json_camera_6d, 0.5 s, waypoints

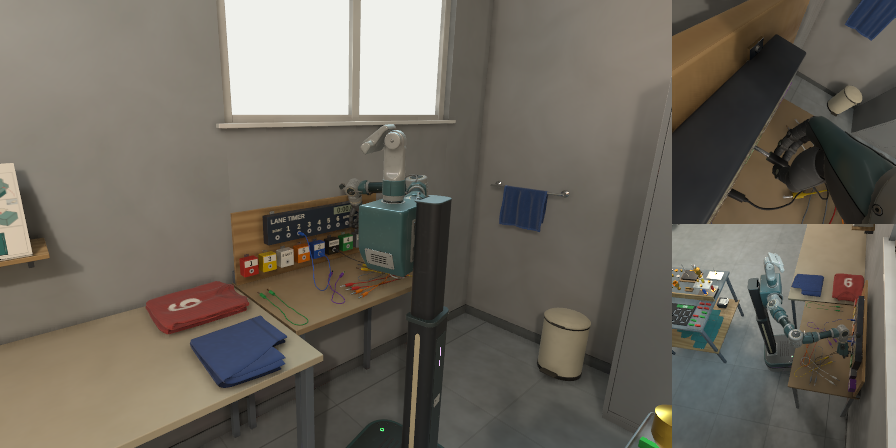R 89 4 2079, -33 91 25, 75 9 66, 9, tips 15 33 124, 24 57 125, 6 57 125, -10 43 56, -22 42 51. Base. Camera 1556, 0 -96 -26
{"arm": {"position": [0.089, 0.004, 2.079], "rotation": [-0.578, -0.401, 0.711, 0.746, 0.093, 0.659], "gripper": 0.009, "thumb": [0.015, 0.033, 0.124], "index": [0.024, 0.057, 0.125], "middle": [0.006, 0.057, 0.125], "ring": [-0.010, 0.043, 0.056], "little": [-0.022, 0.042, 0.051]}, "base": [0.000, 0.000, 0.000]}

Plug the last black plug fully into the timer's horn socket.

{"arm": {"position": [0.088, -0.002, 2.083], "rotation": [-0.576, -0.414, 0.705, 0.744, 0.092, 0.662], "gripper": 0.000, "thumb": [0.016, 0.052, 0.118], "index": [0.022, 0.045, 0.121], "middle": [0.005, 0.049, 0.121], "ring": [-0.011, 0.042, 0.056], "little": [-0.021, 0.042, 0.051]}, "base": [0.000, 0.000, 0.000]}
